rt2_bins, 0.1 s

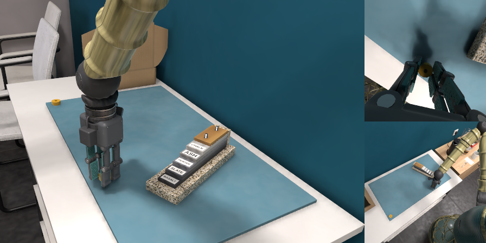R 464 -344 50, 0 0 -100, -17 -99 0, 27. Base. Camera -57 -766 515, 82 37 -45, 43 -90 5

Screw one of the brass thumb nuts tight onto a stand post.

0 137 122 140 128 128 128 222 128 128 128
